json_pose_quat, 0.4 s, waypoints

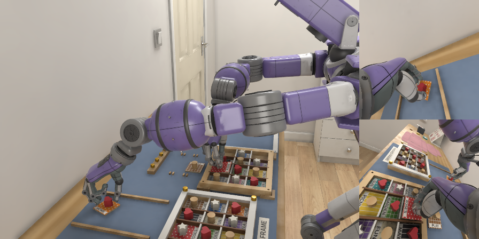R 443 211 54, -10 -4 -99, 33 94 -7, 7, tips 15 33 125, 24 55 126, 6 55 125, -10 42 56. L 702 441 38, 0 -1 -100, -95 -33 0, 32, tips 15 -24 124, 24 -70 125, 7 -71 125, -10 -41 66. Base. Camera 289 1052 531, 29 -89 -37, -96 -29 -5
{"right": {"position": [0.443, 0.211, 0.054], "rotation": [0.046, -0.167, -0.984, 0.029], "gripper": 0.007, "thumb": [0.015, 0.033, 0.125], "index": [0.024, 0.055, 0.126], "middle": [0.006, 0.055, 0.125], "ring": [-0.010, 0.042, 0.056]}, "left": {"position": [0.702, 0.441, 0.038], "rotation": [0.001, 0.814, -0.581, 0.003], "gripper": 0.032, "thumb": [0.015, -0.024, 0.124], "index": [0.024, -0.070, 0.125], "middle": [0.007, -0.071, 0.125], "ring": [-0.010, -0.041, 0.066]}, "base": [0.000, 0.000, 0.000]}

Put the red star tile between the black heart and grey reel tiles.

{"right": {"position": [0.440, 0.209, 0.044], "rotation": [0.017, -0.165, -0.986, -0.011], "gripper": 0.000, "thumb": [0.017, 0.050, 0.119], "index": [0.022, 0.044, 0.122], "middle": [0.006, 0.050, 0.123], "ring": [-0.010, 0.043, 0.055]}, "left": {"position": [0.702, 0.441, 0.037], "ring": [-0.010, -0.040, 0.065]}}
